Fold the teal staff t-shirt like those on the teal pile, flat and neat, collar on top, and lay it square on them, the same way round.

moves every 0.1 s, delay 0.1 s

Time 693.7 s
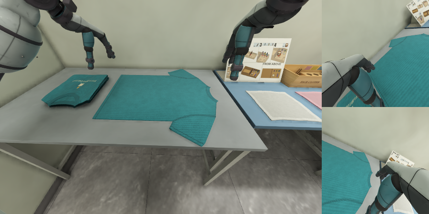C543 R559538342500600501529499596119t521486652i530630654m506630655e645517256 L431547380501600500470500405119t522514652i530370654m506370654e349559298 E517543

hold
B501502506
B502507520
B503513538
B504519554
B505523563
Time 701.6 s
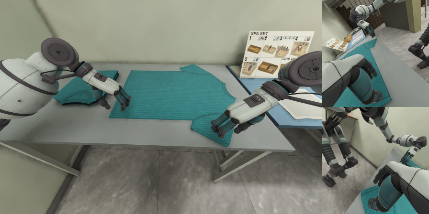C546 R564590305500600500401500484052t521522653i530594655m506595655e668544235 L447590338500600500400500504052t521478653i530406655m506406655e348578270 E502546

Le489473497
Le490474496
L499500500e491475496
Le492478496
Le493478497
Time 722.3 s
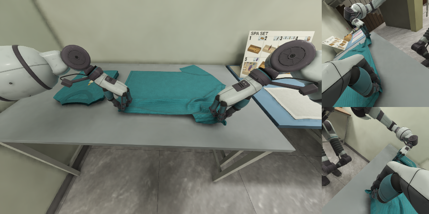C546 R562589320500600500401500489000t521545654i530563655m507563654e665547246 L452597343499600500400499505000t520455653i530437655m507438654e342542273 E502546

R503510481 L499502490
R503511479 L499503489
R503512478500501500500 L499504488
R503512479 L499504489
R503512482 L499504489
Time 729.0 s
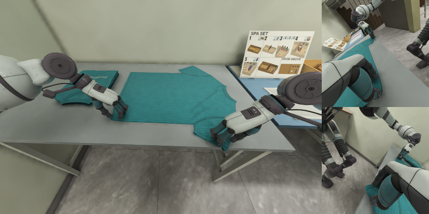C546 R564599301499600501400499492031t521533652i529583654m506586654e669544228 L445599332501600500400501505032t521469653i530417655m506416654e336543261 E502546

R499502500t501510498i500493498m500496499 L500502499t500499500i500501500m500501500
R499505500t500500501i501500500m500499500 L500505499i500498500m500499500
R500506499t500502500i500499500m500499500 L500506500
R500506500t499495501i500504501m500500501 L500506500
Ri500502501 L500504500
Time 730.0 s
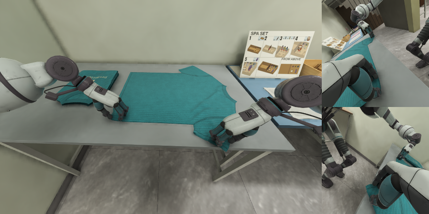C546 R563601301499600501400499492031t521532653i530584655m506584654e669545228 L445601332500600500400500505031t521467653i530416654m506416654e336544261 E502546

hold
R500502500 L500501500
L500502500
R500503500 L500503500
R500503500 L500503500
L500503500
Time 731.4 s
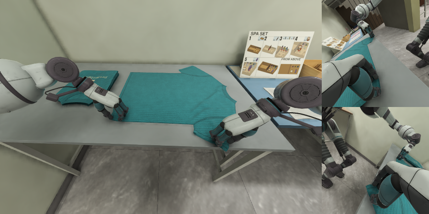C546 R563602301499600501400499492023t521536653i530580654m506579654e669545229 L445602332500600500400500505024t521464653i530420654m506420654e336544261 E502546

Rt500504500i500496500m500495500 Li500504500m500504500
Ri500496500m500495500 Lt501496500i500504500m500504500
Rt500504500i500496500m500495500 Lt501495500i500505500m500504500
Rt500504500i500496500m500495500 Li500505500m500504500
R501502500t500504500i500496500m500495500 Lt500495500i500505500m500504500
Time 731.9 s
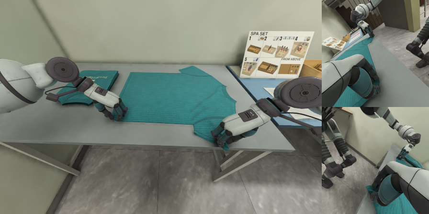C546 R563602301499600501400499492011t521541653i530574654m506571654e669545229 L445602332500600500400500505013t521459653i530426655m506426654e336544261 E502546

Rt500504500i500496500m500495500 Lt500495500i500506500m500504500
R501503501t500504500i500496500m500495500 Lt500494500i500506500m500505500
Rt500504500i500496500m500495500 Lt501494499i500507499m500505500
Rt500505500i500496500m500495500 Lt501494499i500507499m500505500
Rt500505500i500496500m500495500 Lt501495500i500506500m500505500
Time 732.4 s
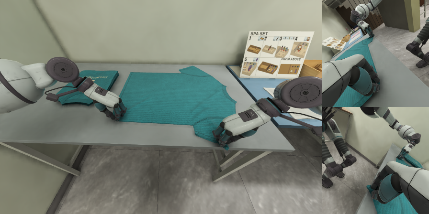C546 R563602301499600501400499492000t521546653i530568654m506565655e669545229 L445602332500600500400500505001t521453653i530433655m506431655e336544261 E502546

Rt500506500i500496501 Li500506499m500505500
Rt500502499i500495500m500500499 Lt500494500m500501500
R501503500t500504499i500495499m500498499 Lt500494499i500502499m500501499
Rt502518494i500490496m500493497 Lt502484495i499509497m500506498
Rt503531488i499483492m501488495 Lt504473488i499517492m501511495
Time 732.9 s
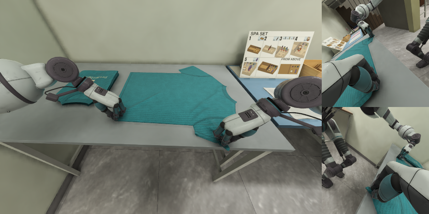C546 R563602301499600501400499492000t521546654i530564655m506564655e669545228 L445602332500600500400500505000t520449654i530437655m506434655e336544261 E502546

Rt505540482i498477488m501485493 L500503500t505464482i498524488m501514493
Lt505466483i495523489
R500503500i498477489m503488494 Lt506470485i494518491
Li496521490
Lt508472486
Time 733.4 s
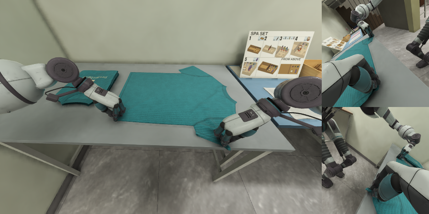C546 R563602301499600501400499492000t522550653i530563654m507561655e669545229 L445602332500600500400500505000t517442651i530440654m505437654e336544261 E502546

Rm500488493 L499503501
hold
hold
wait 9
R498497501498501499500 L503500501498499501500
R497491501496501499500 L507497501497499501500
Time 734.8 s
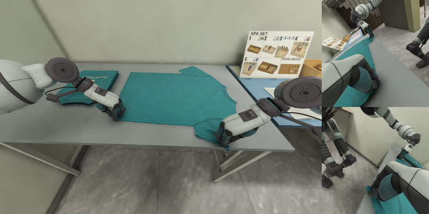C546 R563602301499600501400499492000t522550654i531563654m510561655e669545229 L445602332501600500400501505000t518442651i531441654m505437654e336544261 E502546

R497487503496501499500 L506495502497499501500
R499485504497501500500 L502494503497500500500
R500484505498502500500 L500493503497500500500
R500483506498502500500 L500493503497500500500
R500481509497502500500 L501493504496499500500
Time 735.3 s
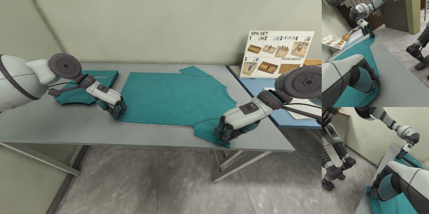C546 R563594302500600495400500495000t523549654i530563654m511562655e668545233 L447599333499600494400500504000t518442651i531441654m505436654e338544265 E502546

R500480512496502500500 L501493505496499500500
R500479516496502500500 L500492507495499500500
R500478519496502500500 L500491508495499501500
R501476524496502500500 L501490511494499501500
R501476529495502499500e492498529 L501491513494500500500
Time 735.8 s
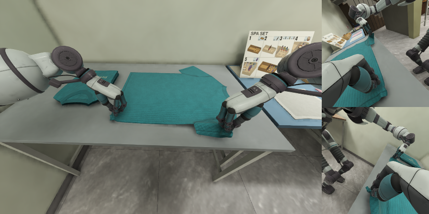C546 R562585308500599489400499498000t523549654i530563654m511562655e667546240 L447596335499599487400500502000t518442651i531441654m505436654e340543269 E502546

R501477535495503499500 L501491515494500500500t504505502i499497500m501500500
R501479536495503499500 L501492515494499500500i499496500
R501487524497502500500 L501494511t504501501i499499499m501501499
R500495509 Lt505487495i499510495m501507496
R500499500 L500499499500500501500t505488495i499510496m500506497
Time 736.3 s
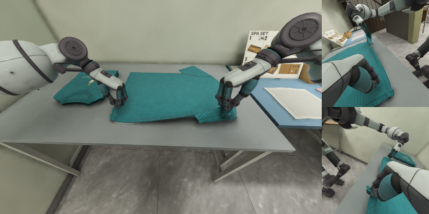C546 R563574324499598481400500503000t523549654i530563654m511562655e661546255 L448591341499597477400500501000t518443651i531437654m506435655e344543276 E502546

Lt504494497i500506498m500504498
Lt503499499i500503499m500502499
Lt502505501i500499501m500500501
Li500498501
R500501500 L500500500t501504501
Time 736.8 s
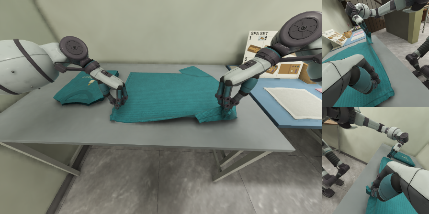C546 R563574324500598482400500503000t523549654i530563654m511562655e661546255 L448591341499597477400499501000t518443650i532437654m505435655e344543277 E502546

L500501500i501498501m499499500
Lt501504500
hold
hold
Lt502488496i499508496m501505498
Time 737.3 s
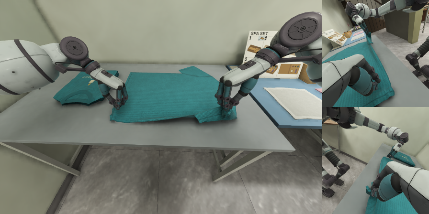C546 R563574324500598482400500503000t523549654i530563654m511562655e661546255 L448591341499597477400499501000t518448651i533435656m504434655e344543277 E502546

Lt504475490i498516492m502509495
Lt505470487i498519490m502511494
Lt504481491i497512494m501507496
Lt504490496i501507497m501505498
Lt505497498i505504499m501504498
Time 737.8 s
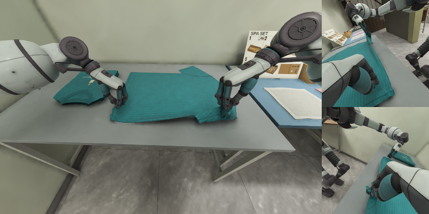C546 R563574324500598482400500503000t523549654i530563654m511562655e661546255 L448591341499597477400499501000t517440648i531439653m503434655e345543277 E502546

Lt501505501i500497502m500501500
Lt500508502i499495502m500500501
Li500495502
hold
hold
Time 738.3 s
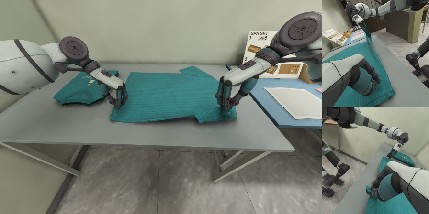C546 R563574324500598482400500503000t523549654i530563654m511562656e661546255 L448591341499597477400499501000t518446650i533435655m504434656e344543277 E502546

Lt501495499i499505498m501503498
Lt503481493i498514494m501507496
Lt505471487i497521490m502511494
Lt504480491i498514494m501508496
Lt504489495i502509496m501505497
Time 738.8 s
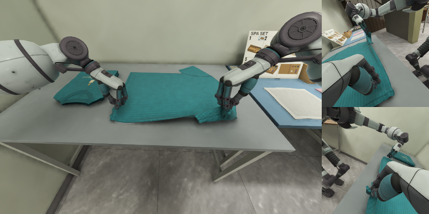C546 R563574324500598482400500503000t523549654i530563654m511562656e661546255 L448591341499597477400499501000t515442649i526437654m504435655e344543277 E502546

Lt504496498i505505498m501503498
Lt501505501i499496502m501500500
Lt500508502i500494503m500499501
L499500499t500513503i501490503m499494501
L499500497501500500500t500523503i502483502m499487501
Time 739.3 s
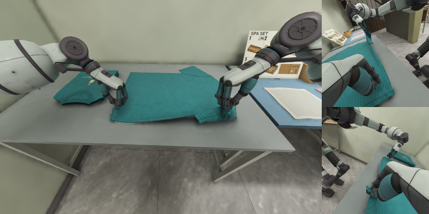C546 R563574324500598482400500503000t523549654i530563654m511562655e661546255 L448591341499597477400499501000t518444649i533437655m504434655e344543277 E502546

L500500495502500500500t501526502i500477501m500481500
L500500495502500499500i500482499m501484499
L500500494502501499500t502509500i498490498m502489499e496496494
L499501493503501500500i497497499m502495500
L499502492504501500500t501500501m501499500
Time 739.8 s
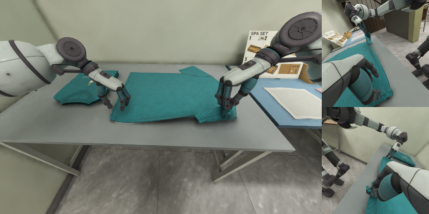C546 R563574324500598482400500503000t523549654i530563654m511562655e661546255 L447591339499598481400500502041t519473652i533411655m504412655e342542274 E502546

L499503491504500500500i498500500
L500504491504500499500t501499501
L499506492505501499500i499501499
L499507492505501499500t501499500i499501499m501501499
L499508493505501500500t501499500
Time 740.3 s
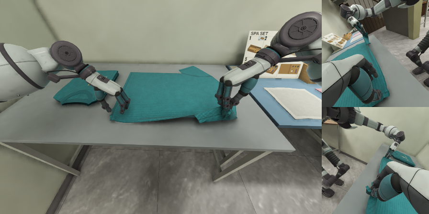C546 R563574324499598482400500503000t523549654i530563654m511562655e661546255 L447593336500599488400500503041t520473653i530411655m505411655e340542269 E502546

L500509494505501500500
L500509495504500500500
L500508497503500499500
L500508498503501499500
L500507498503501500500
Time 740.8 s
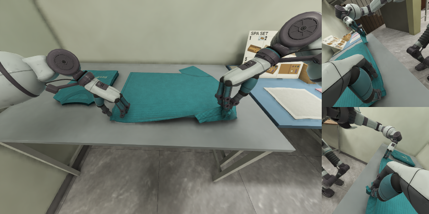C546 R563574324499598482400500503000t523549654i530563654m511562655e661546255 L447598333500600496400500504039t521472653i530412654m506413654e337544264 E502546

L500506498502500500500
L500505499502500500500
L499505500
L500503500501500500500
hold
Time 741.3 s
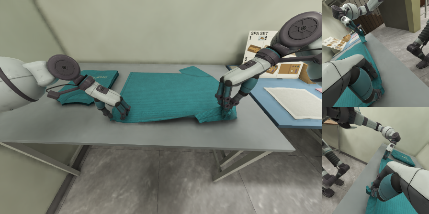C546 R563574324500598482400500503000t523549654i530563654m511562655e661546255 L447601333500600499400500504039t521472653i530412654m506413654e337544263 E502546

hold
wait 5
L500501500
L500502500
L500503500
L500503500
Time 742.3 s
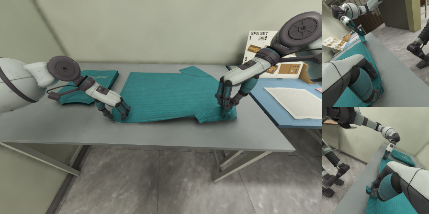C546 R563574324500598482400500503000t523549654i530563654m511562655e661546255 L447601333500600500400500504039t521472653i530412654m506413654e337544263 E502546

L500503500
L499503500
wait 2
Lm499499501
hold
Li501500501
hold
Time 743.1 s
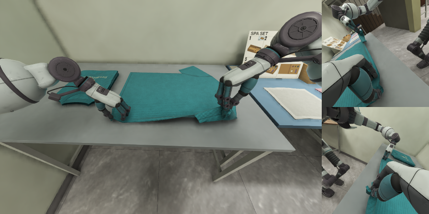C546 R563574324500598482400500503000t523549654i530563654m511562655e661546255 L447602333501600500400501504039t521472653i530412655m505412655e337545262 E502546

hold
L500503500t501501501m500499500
hold
Lm501499500
hold
hold
Li499499500
hold
Lm500501500
Lt500500499i500499499
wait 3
Lt500499500
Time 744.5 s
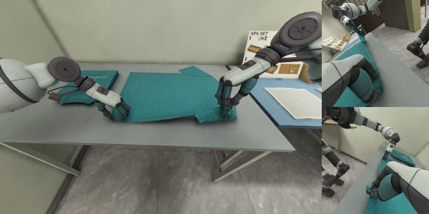C546 R563574324500598482400500503000t523549654i530563654m511562655e661546255 L447602333501600500400501504039t521472653i530412654m506412654e337545263 E502546

Lt500494499i500502500m500502499
Lt501489498i500505499m500503499
Lt501489498i500506499m500504499
Lt500494499i500504500
Lt500499500m500502500
Lt500502501i500500501
Lt500503502m500501501
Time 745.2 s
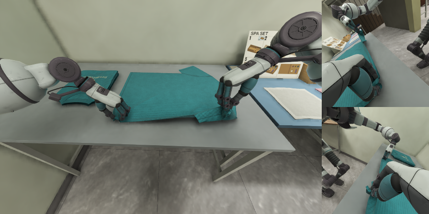C546 R563574324500598482400500503000t523549654i530563654m511562655e661546255 L447602333501600500400501504025t522462651i530417654m506417653e337545263 E502546

Lt500503501i500499500
hold
L500502500t500496499i500503500m500503500
Lt501489498i500507499m500505499
L501503500t501485496i500510498m500506498
L502503500t501487497i500509498m500506499
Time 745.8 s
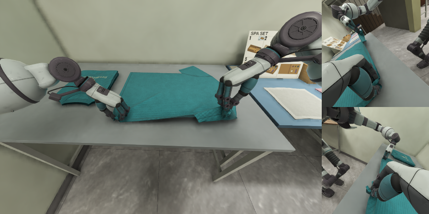C546 R563574324500598482400500503000t523549654i530563654m511562655e661546255 L447602333500600500400501504012t522455650i530423653m506421653e337545263 E502546

Lm500505499
L501501500t500495499i500504499
L501502500t500495499i500505499m500503500
L502502500m500503500
L502502499t500494498i500506499m500503500
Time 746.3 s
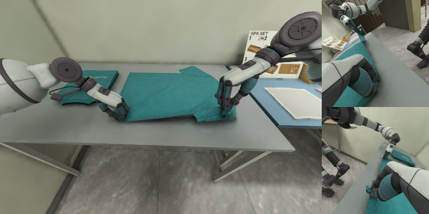C546 R563574324500598482400500503000t523549654i530563654m511562655e661546255 L448602333500600500400500504002t523449650i530427652m506427652e337545264 E502546

Lt501493498i500506499m500503500
L501503500
L501503500t501492497i500507498m500503499
Lt500491497m500503499
L500502500
hold
Lm500502500
L500503499t501490497i499507498
hold
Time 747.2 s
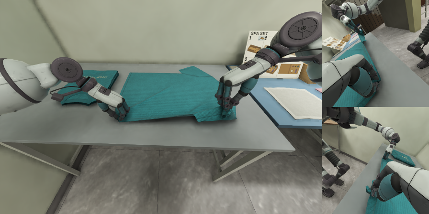C546 R563574324500598482400500503000t523549654i530563654m511562655e661546255 L448602333500600500400500504000t523450650i530429653m506430653e337545264 E502546

Li500508498m500502499
L500502500m500503499
hold
Lt501489496i500509497
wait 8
L500499500499500500500
L500498500498500501500
L500496501497500501500
L501495502497500501500i499509497
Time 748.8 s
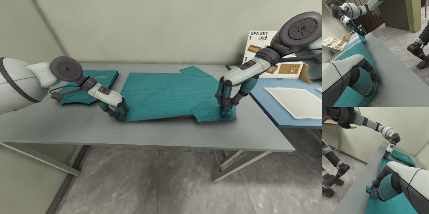C546 R563574324500598482400500503000t523549654i530563654m511562655e661546255 L448602332500600498400500504000t523450651i530429653m506432652e338545265 E502546

L501494503497499500500
L500493503497499500500
L500492504496499500500m500502499
L500491505496500500500
L500492507495500500500
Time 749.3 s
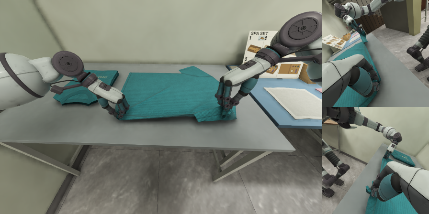C546 R563574324500598482400500503000t523549654i530563654m511562655e661546255 L449598334500600492400500503000t522450651i530429654m506432652e340545268 E502546

L501491508495499500500
L501491511494499501500
L500490512494499501500
L500491515494499501500
L500491515494499501500
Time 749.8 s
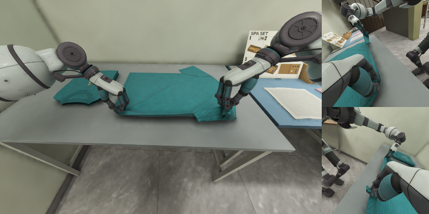C546 R563574324500598482400500503000t523549654i530563654m511562655e661546255 L449593338499598482400499502000t522450651i530429654m506432652e343544275 E502546

L501494511496500500500
hold
hold
hold
hold
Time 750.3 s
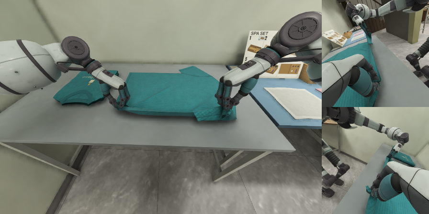C546 R563574324500598482400500503000t523549654i530563654m511562655e661546255 L449591342499597478400499502000t522449651i530429654m506432652e345544278 E502546

hold
hold
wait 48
R501492519498501500500 L500496508497499501500e505495508
R502484539496502500500 L500492517494499501500e512495518
R502485554494503500500 L501492525493499501500e516497523
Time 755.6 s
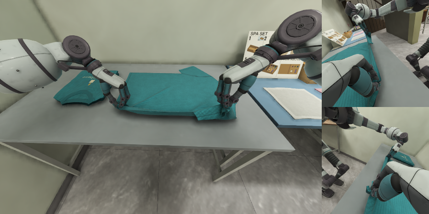C546 R563570331499598479400500504000t522549654i530563654m511562656e658546262 L449589345498597474400499501000t522449651i530429654m506432652e347543282 E502546

R501492557494503499500 L501496526492499500500e517500523
R501496557494504499500 L500497524493499500500
R501499555495504499500 L500498522493499501500
R502505553495503498500e471500538 L501500522493499501500
R502511551495503498500e470498537 L501502522493499501500
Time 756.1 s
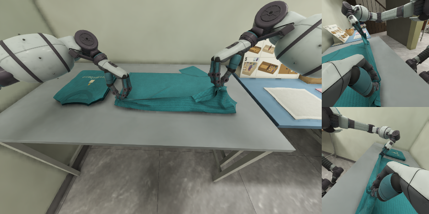C546 R564569359498595468400501510000t522549654i530563654m511562656e644546284 L450588356498592461400498499000t522449651i530429654m506432652e356544292 E502546

R502515548495503498500e470499534 L500505520493499501500
R501517543495503499500e471502530 L501506518493499501500
R501519536496503498500e473503526 L501507515494499501500
R501522531496503498500e476503521 L500507513494499501500
R501522526497503498500 L500507511495500501500
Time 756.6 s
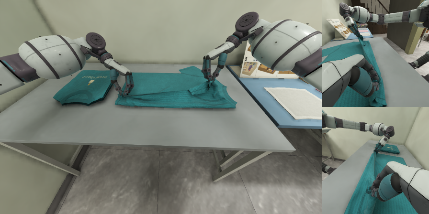C546 R565578379498591459401504514000t522549654i530563654m511562656e630547298 L450590365498587450400497498000t522449651i530429654m506432652e364546300 E502546

R501522522497502499500 L500508509495500501500
R501521517497502499500 L501507507496500501500
R501521513497502499500 L500507506496499501500
R501519509498502499500 L501507504497499501500
R501518507498501499500 L500507503497500500500
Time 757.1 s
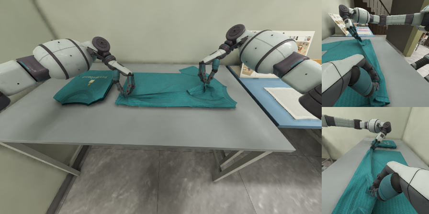C546 R565588387497589454402506518000t523549654i530563654m511562656e621551305 L450594368497582443400495497000t522449651i530429654m506432652e370548305 E502546

R500516505498501499500 L500506502497500500500
R500515504498501499500 L500506502497500500500
R500514503498501499500 L500505501497500501500
R500513502498501499500 L500505501497500501500
R500508501
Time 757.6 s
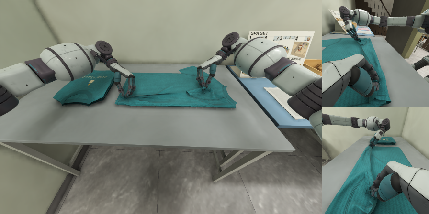C546 R565595389498587450402508519000t523549654i530563654m511562656e618553306 L450596369497579439400494498000t522449651i530429654m506432652e372549306 E502546

R500504500
Re501496500
hold
hold
hold
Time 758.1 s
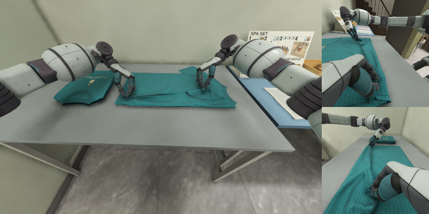C546 R565597389498587450402509519000t523549654i530563654m511562656e618554307 L450597369497579439400494497000t522449651i530429654m506432652e373550307 E502546

hold
R500500501t503536483m496488492
R501499503t502523490i499490495m496497496 Lt501497499i500503499m500496501
R501499504t500498498i500511501m498513500 Lt500512502i500491501m500486502
R500500505t500481501i500522501m499524500 L500500501t499523503i500483501m500480502
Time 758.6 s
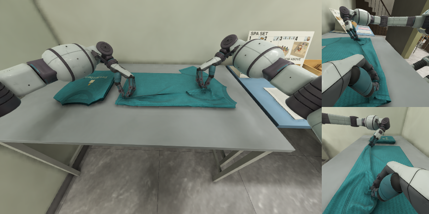C546 R565597390498587450402509519000t521551652i530566655m507566655e617553308 L450597369497579439400494498004t522451651i530427654m506427653e372550307 E502546

R500500506t500474501i500524500m499522500 L500500502t499523502i500483501m500484501
R500500506m499515499 L499500503t500514500i500491500
R500500507t500491499i500507499 L499500504t500505500i500497500
R500500507t500498500i500501500 L499500505
R500499509 L499500507
